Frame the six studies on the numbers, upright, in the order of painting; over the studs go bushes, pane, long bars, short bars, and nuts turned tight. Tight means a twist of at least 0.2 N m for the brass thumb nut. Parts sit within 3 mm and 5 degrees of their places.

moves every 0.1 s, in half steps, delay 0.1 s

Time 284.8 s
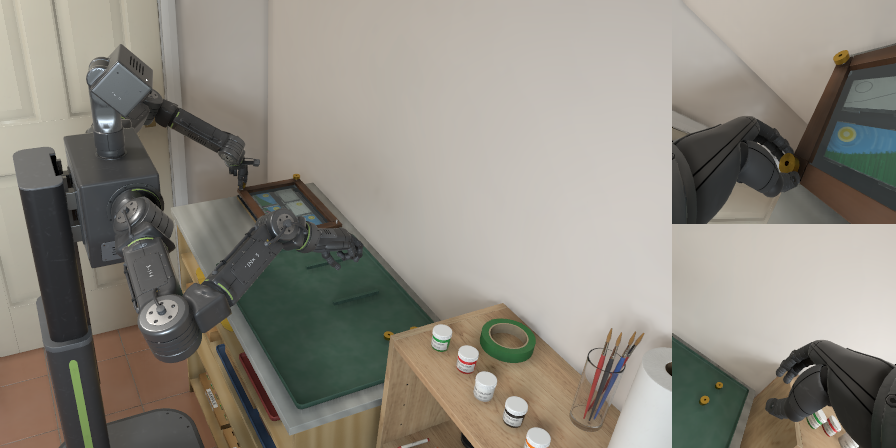C531 R518707559539591515585458533029t513519605i520560605m505560605r492534555l482532550e439697485 L435771758500600500496500400019t512477604i520446606m505446605r492464547l482465542e367692727

hold
hold
L498502499t502489497i499507497
L498506499500502500500
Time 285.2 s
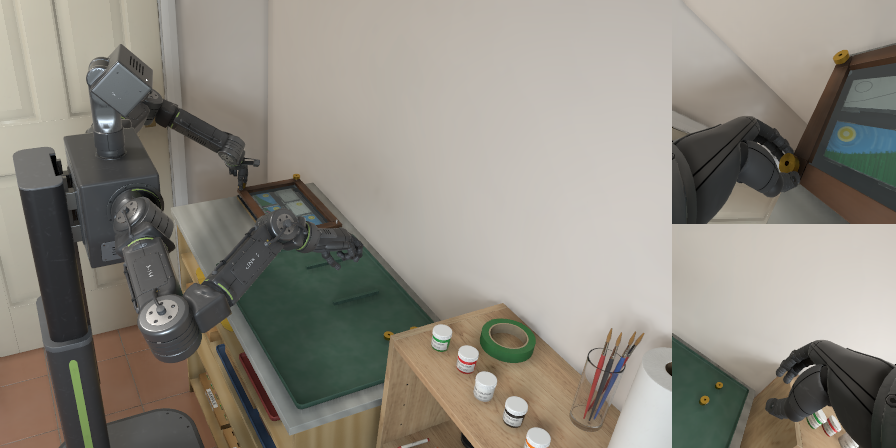C531 R518707559539591515585458533029t513519605i520560605m505560605r492534555l482532550e439697485 L435771758500600500496500400019t512477604i520446605m505446605r492464547l482465542e367692727

L498506499500516500500
L498504499500534500500
L498502499500568500500
L498500499498600499500
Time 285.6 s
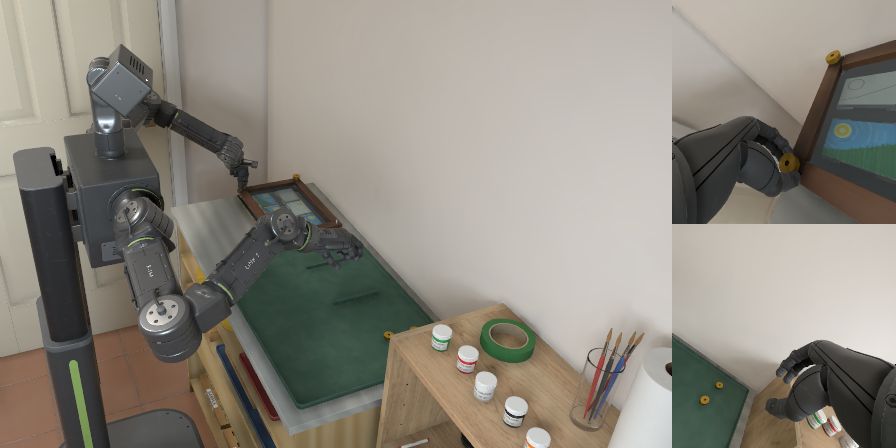C531 R518707559539591515585458533029t513519605i520560605m505560605r492534555l482532550e439697485 L435772758500600500486500401018t514477604i520446605m505446605r492464547l482465542e366693727

L496500499498622499500
L497500497498632499500
L497500497501622498500
L498500499501608498500
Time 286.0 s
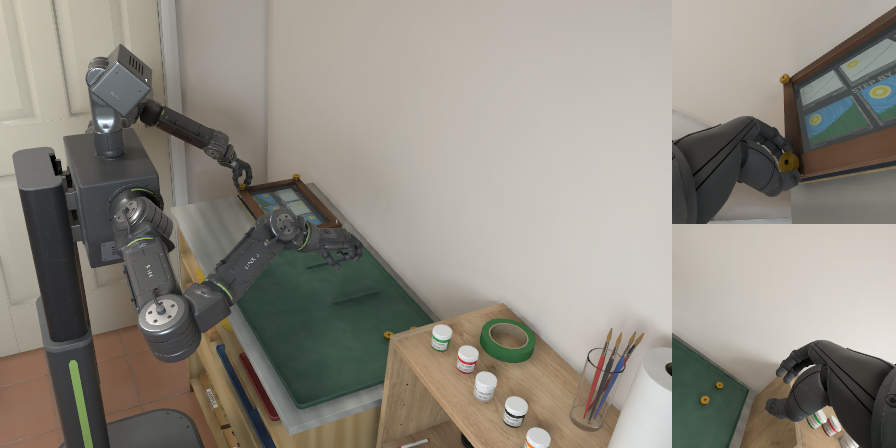C531 R518707560539591515584458533029t513519605i520560605m505560605r492534555l482532550e439697485 L435772758498600499424498435018t513476604i520444605m505445605r492464547l482465542e354692727

L498500499501596496500
Re500500500 L497500501501592498500e503522499
L500500500501594498500
L498500499499600497500
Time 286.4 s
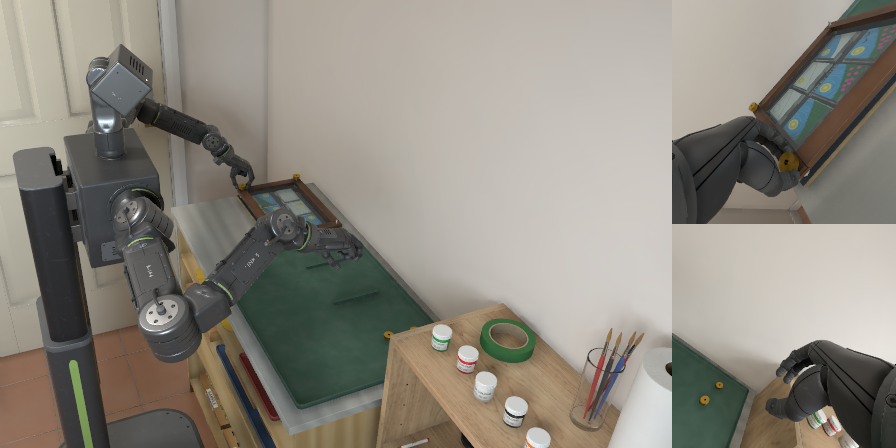C531 R518707559539591515585458533029t513519605i520560605m505560605r492534555l482532550e439697485 L435772758498600500402498481018t514476604i520444605m505445605r492464547l482465542e354694727

L499500497497612497500t499491498i499509498
L499500497497622497500
L500500496497620497500
L500500496497606497500
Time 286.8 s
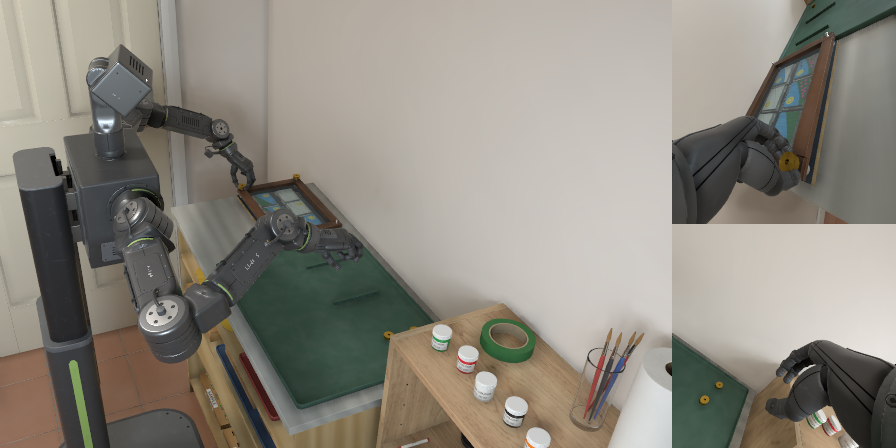C531 R518707559539591515585458533029t513519605i520560605m505560605r492534555l482532550e439697485 L435772758498600501409498541018t514476604i520445605m505446605r492464547l482465542e363700727

L500500496497572497500
hold
hold
hold
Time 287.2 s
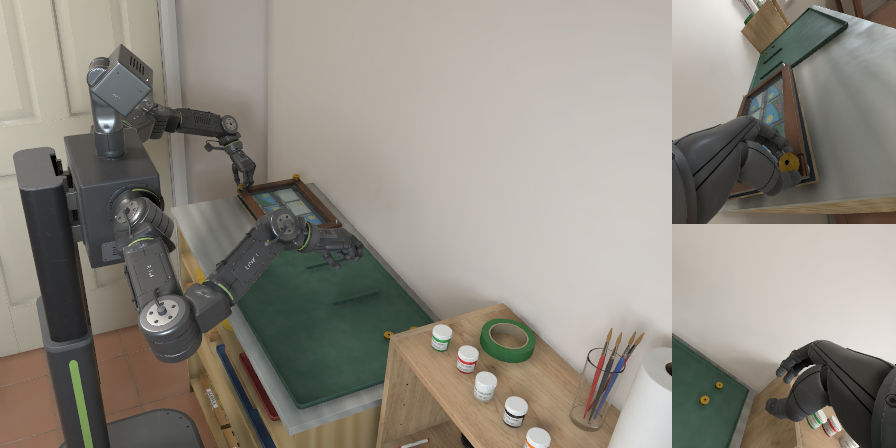C531 R518707559539591515585458533029t513519605i520560605m505560605r492534555l482532550e439697485 L436772758500600500426500567018t513477604i520445605m505446605r492464547l482465542e372703725

hold
R498500499i500499500 Li499507498m500504499
R501506503499498502500t500497500i500502500m500502500 Lt500495499i499503500m500502500
R508514507499494504500 L496496499t501500500i500499500m500499500
R524540520496482509500 L496480499t500501500i500499500
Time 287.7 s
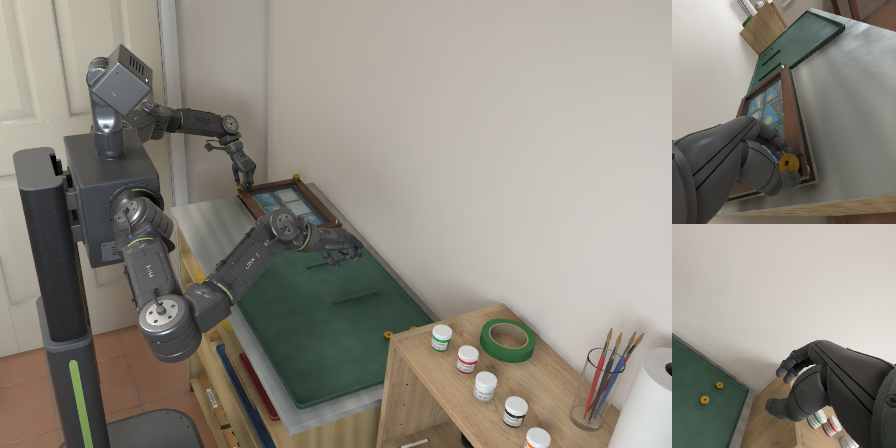C531 R518707560539591515584458533029t513518605i520560605m505561605r492534555l482532550e439697485 L436772758500600500426500567019t513477604i520446605m505446605r492464547l482465542e373704725

R543566534492470514500 L497458497498496499500t500501500i500498500m500498500
R560594549490458520500 L497428490497484497500t500502500i500498500m500498500
R572612558488452521500 L495408481495470492500t500503500i500497500m500497500
R578622564485448522500 L491390469491450486500t500505500i500495500m500494500r500500503l500501503
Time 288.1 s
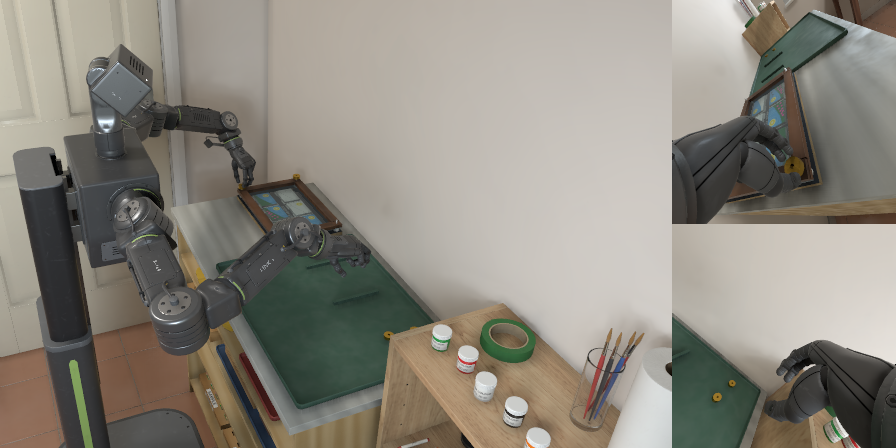C531 R525718565528594517581467549034t513516605i520562605m505562605r492534555l482532550e448691489 L435766757501600500423501564024t513479604i520443606m505443605r492464547l482465542e366699727

R579626567483446521500 L487380456488434480500r500501503
R581626568479446520500 L484370447488424476500i500497500r500500504l501502505
R583630568478446517500 L484366442489418472500r500500503l500500503
R583638568477448515500e622520650 L484364440493416469500r500500503
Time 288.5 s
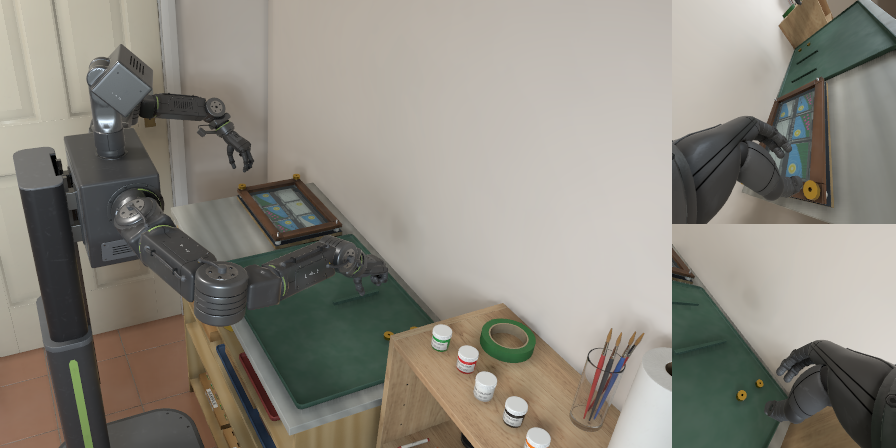C531 R537738576511599513566483573034t513516605i520562605m505562605r492534555l482532550e467684504 L434747751511599497407511534033t513483604i520438606m505438605r492465551l482467547e343692725

R577650566480450514500e605558656 L485364439495414468500l500500501
R563654559483458511500e585584653 L486364435498416467500r500500502l500500501
R546646548487466506500 L487364433500416466500l500500501e421488461
R525612531 L488372436503422469500l500500501e448496474
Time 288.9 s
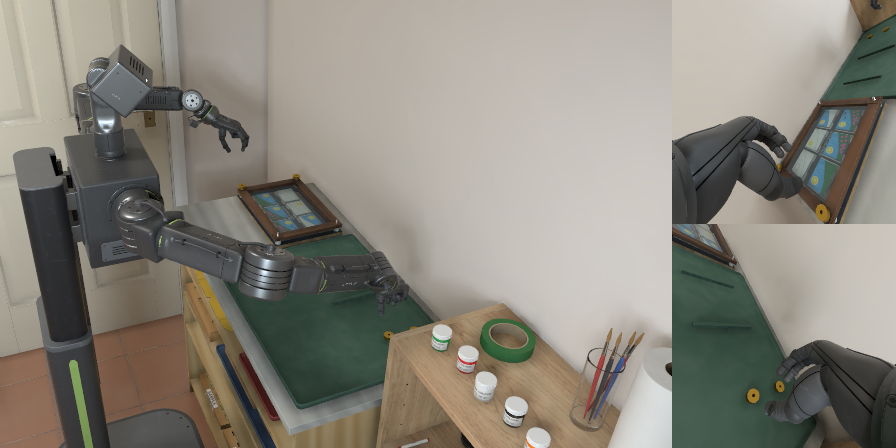C531 R549761585501600503546497589034t513516605i520562605m505562605r492534555l482532550e482694527 L432726743526596505404526489033t513484604i520438606m505438605r492465554l482466548e326688717

R509574514496490500500 L489384444507428471500r500501502l501501502
R500538504498496499500 L492410460507446477500
L494438476506462483500
hold
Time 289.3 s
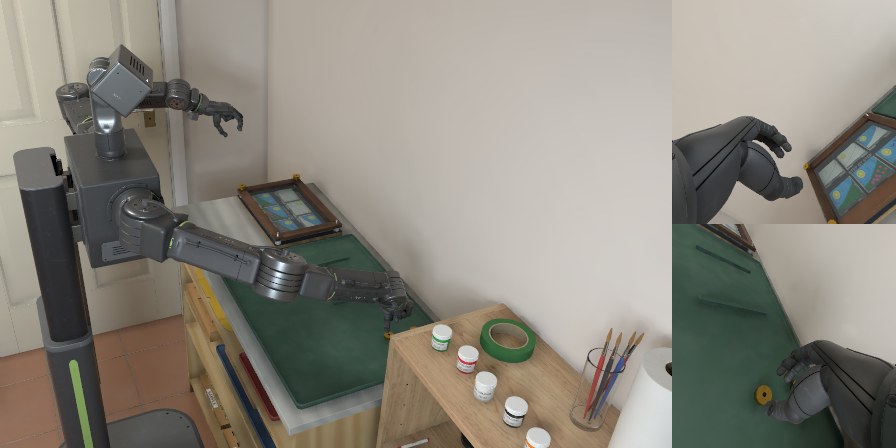C531 R551773588500600500540500592034t513516605i520562605m505562605r492534555l482532550e483700534 L431711735534592518417539459033t513484604i520438606m505438605r492466555l482467550e322688715

L500486496
hold
hold
hold
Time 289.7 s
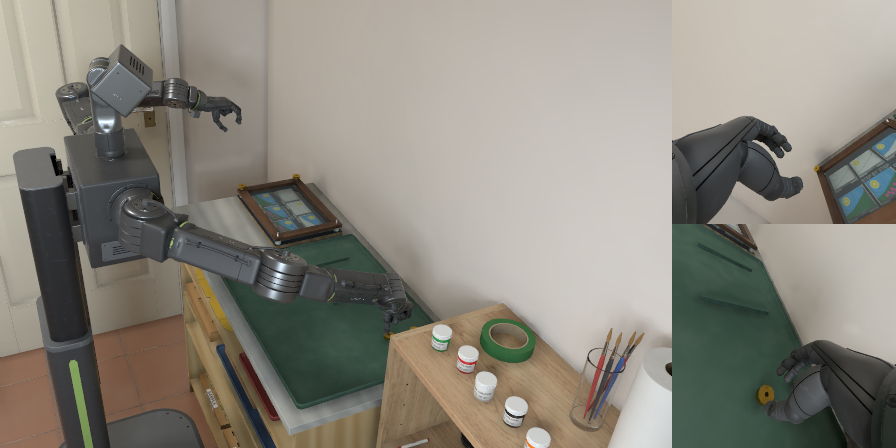C531 R551774588500600500539500592034t513516605i520562605m505562605r492534555l482532550e483701534 L431706734536591522423542453033t513484604i520438606m505438605r492466556l482467550e322688715

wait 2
R499506497
R497516497
R496530499
R496540499
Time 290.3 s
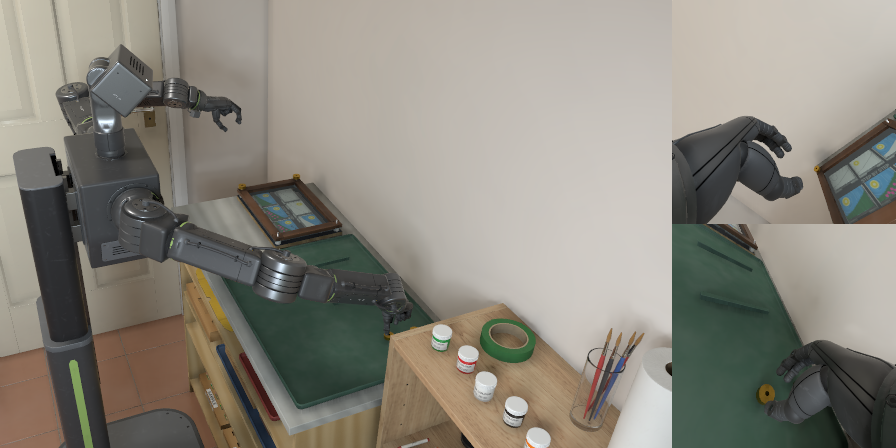C531 R551775588500600500539500592034t513516605i520562605m505562605r492534555l482532550e483702535 L431706734536591522423542453033t513484604i520438606m505438605r492466556l482467550e322688715

R498540499
R498534499
R498520499
hold
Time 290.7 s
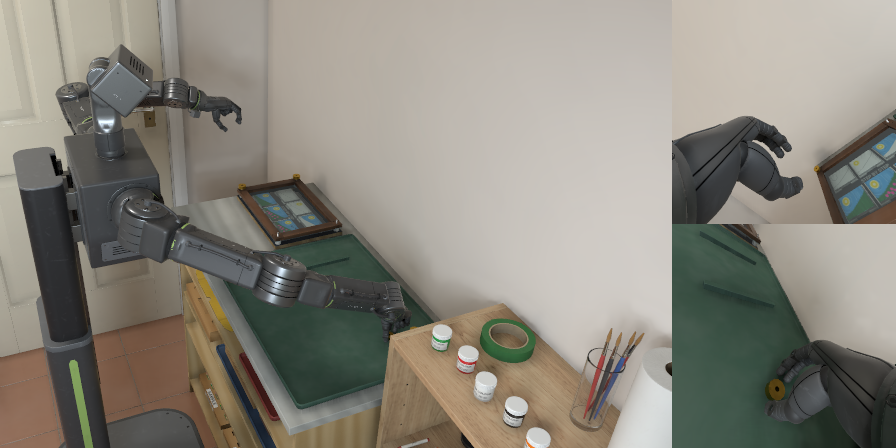C531 R551781588500600500539500592034t513516605i520562605m505562605r492534555l482532550e483706537 L431707734536591522423542453033t513484604i520438606m505438605r492466556l482467550e322688715

R498502499
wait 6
Rt500501499
hold
hold
hold
Rt500502501i500497500m500497500
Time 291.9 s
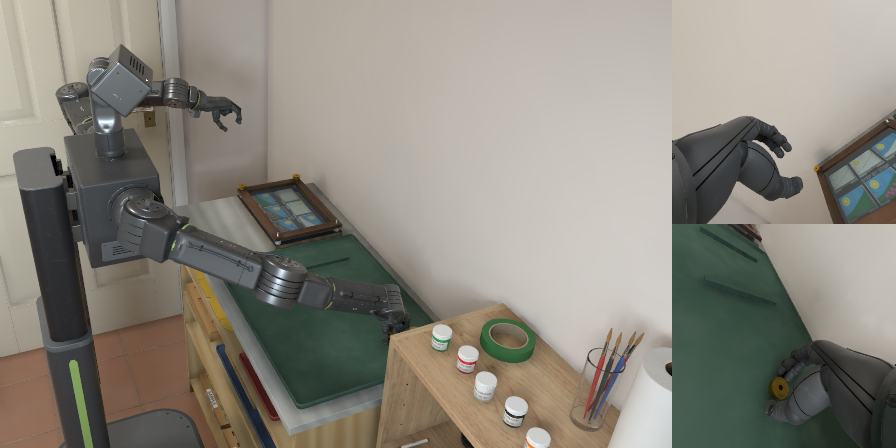C531 R551782588500600500539500592033t513517604i520562605m505562605r492534555l482532550e483707537 L431707734536591522423542453033t513484604i520438606m505438605r492466556l482467550e322688715

Rt500504501i500495500m500495500
Ri500494500m500495500
Rt500505500i500494500m500495500
Rt500506500i500494500m500495500
R499500502t500506500i500494500m500495500
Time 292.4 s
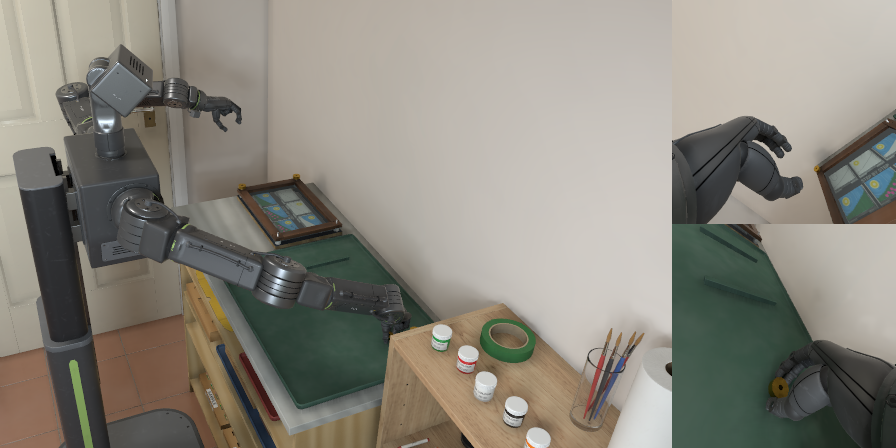C531 R551782588500600500539500592022t513521605i520556606m505556605r492534555l482532550e483707537 L431706734536591522423542453033t513484604i520438606m505438605r492466556l482467550e322688715

Rt500502500i500498500m500499500
Rt500507498i499498499m500498499
R498500499t501512496i499496498m500496498r500500498l501501498
Rt501515496i499494498m500494498
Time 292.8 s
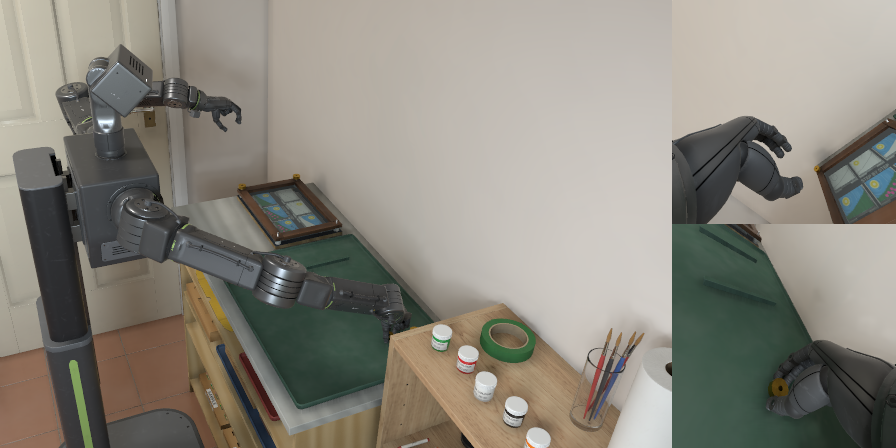C531 R551782588500600500539500592020t513522605i520554606m505555606r492534555l482532550e483707538 L431707734536591522423542453033t513484604i520438606m505438605r492466556l482467550e322688715

Rt501513496m500494497r500500497
R497490497i499493498m500493497l500500498
R496480499r500500498l500500498
R495458502r500500498l500500498
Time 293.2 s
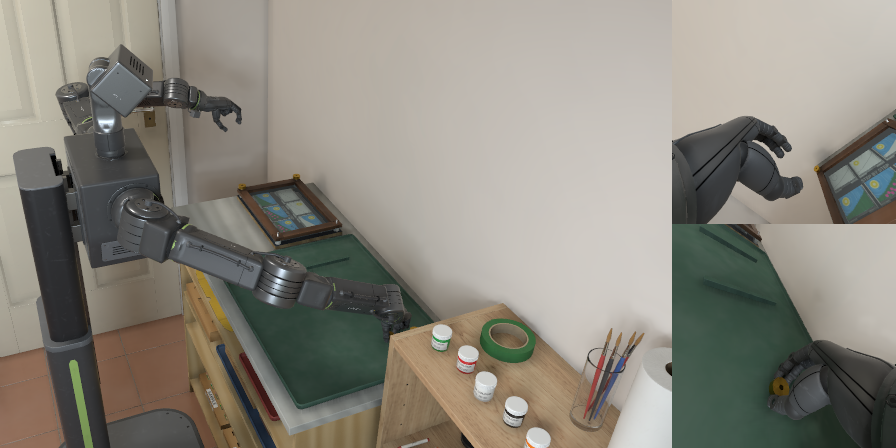C531 R551782588500600500539500592018t513523604i520554605m505554605r492534552l483533548e483707538 L431707734536591522423542453033t513484604i520438606m505438605r492466556l482467550e322688715

R489442513500496500500
R465450540500490500500t501513497r500500498l500500498e506458490
R442466572500482500500e506464500
R418486603500474500500e509472516
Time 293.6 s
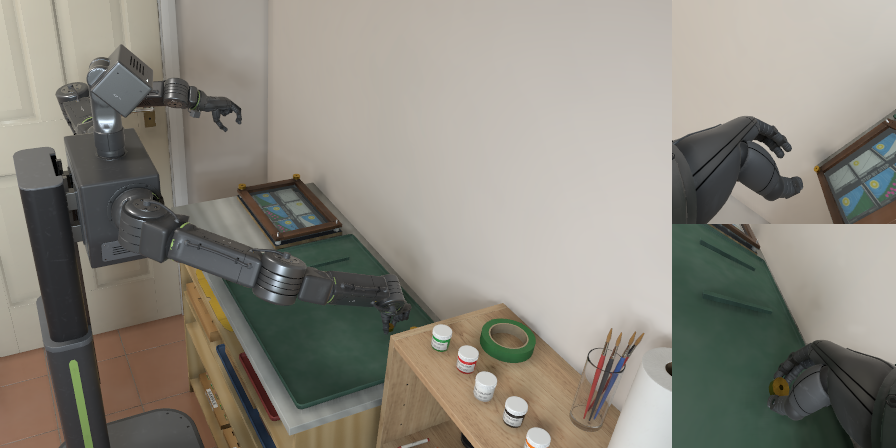C531 R549775590500600500538500593018t513523604i520553605m505554605r492534550l482533546e483702535 L431706734536591522423542453033t513484604i520438606m505438605r492466556l482467550e322688715

R401494625500468500500r500501498l500501498e510480530
R389498637502464501500e514486546
R385498642502464501500e517486562
R383498644502464501500
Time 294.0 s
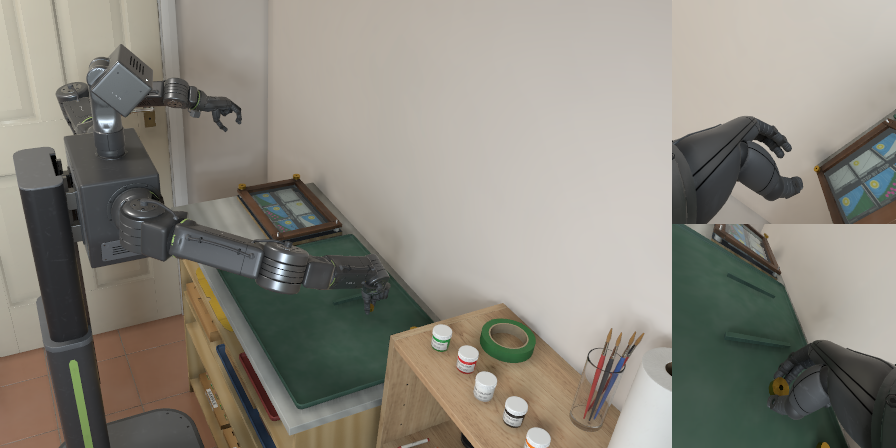C531 R533773611500600500521500598018t513523605i520553605m505554605r492535548l482534543e485697540 L431707734536591522423542453033t513484604i520438606m505438605r492466556l482467550e322688715

R383496644500464500500r500501499l500501499
R383498644500464500500
R385496644499464502500e505498605
R385490642502464501500e501500610
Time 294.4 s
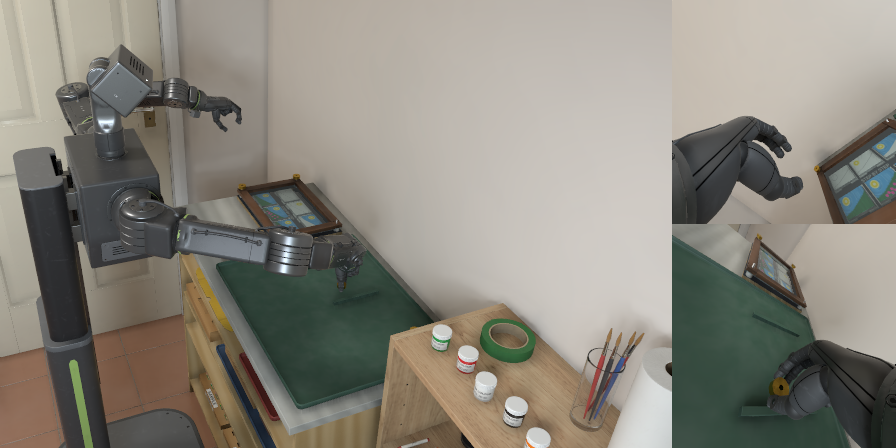C531 R515773634501600499501501600018t513523605i520553605m505554605r492536547l482535542e487696554 L431707734536591522423542453033t513484604i520438606m505438605r492466556l482467550e322688715

R385480642502464501500e494496616
R385464642502464501500e487492617
R385450642502464501500e479488621
R385452642500464500500e469498625
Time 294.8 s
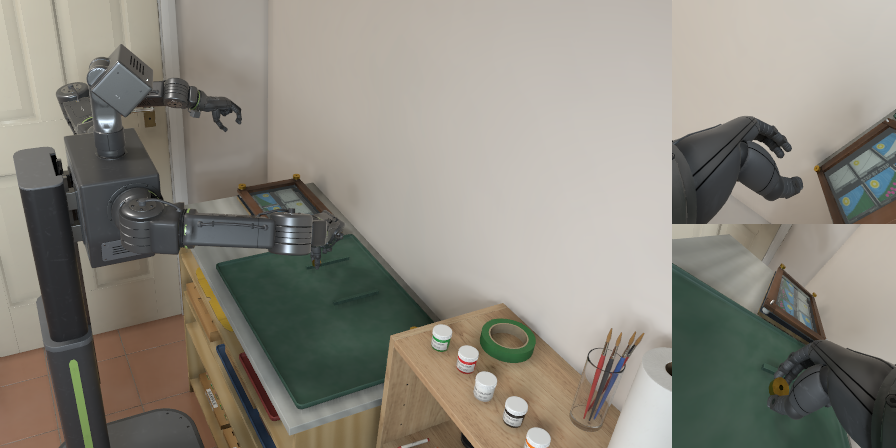C531 R497770657500600500481500598018t513523605i520553605m505554605r492536547l482535542e485694572 L431707734536591522423542453033t513484604i520438606m505438605r492466556l482467550e322688715

R386462641500464500500e457506629
R391480634500466500500e446524629
R400494622502468501500e438540622
R422512592502476501500e443554594
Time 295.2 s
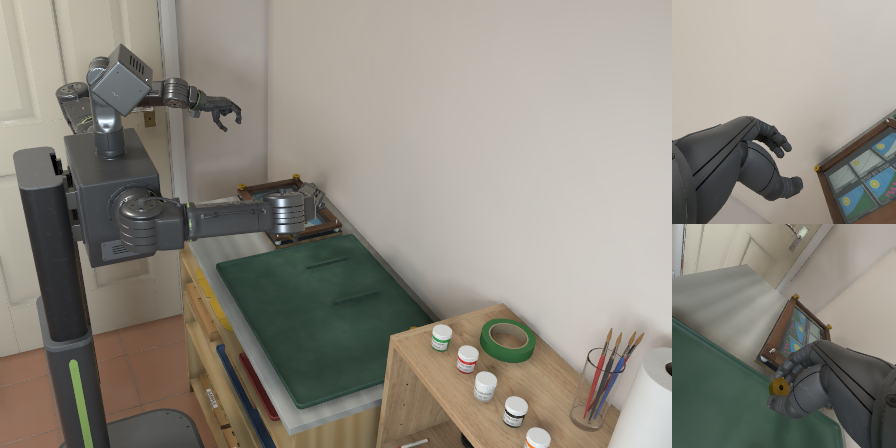C531 R480765679500600499463501593018t513523605i520553605m505554605r492536547l482535542e478696592 L431707734536591522423542453033t513484604i520438606m505438605r492466556l482467550e322688715

R447524561502484501500e452556563
R472524528e470544533
R488514510
hold
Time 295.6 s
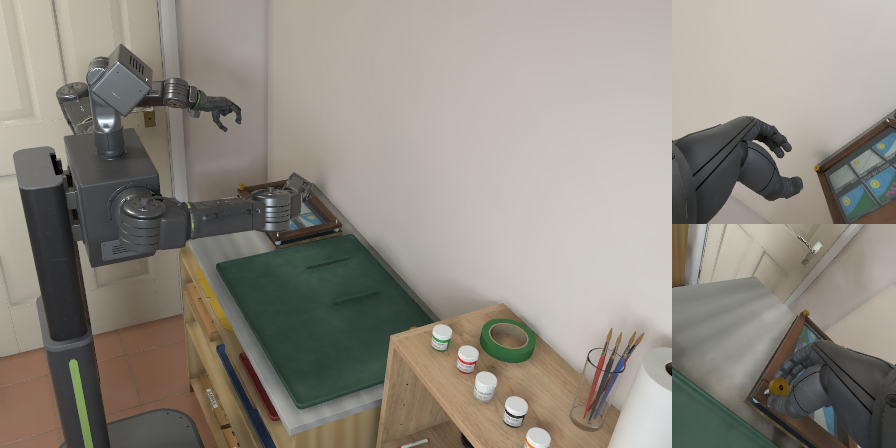C531 R471768689500600499454501589018t513523605i520553605m505554605r492536547l482535542e472703600 L431707734536591522423542453033t513484604i520438606m505438605r492466556l482467550e322688715

hold
hold
hold
R500502496
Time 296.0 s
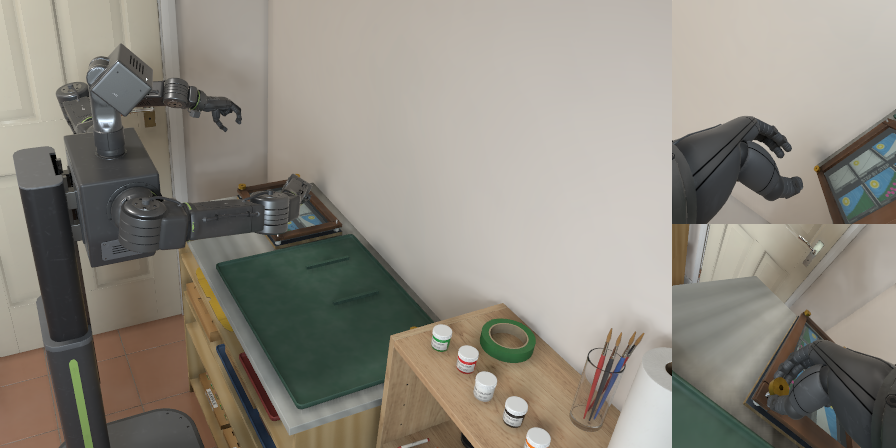C531 R471769690500600500454500589018t513523605i520553605m505554605r492536547l482535542e472703600 L431707734536591522423542453033t513484604i520438606m505438605r492466556l482467550e322688715

R500506496
R500510496e495520502
R500512496e494524500
R500510496
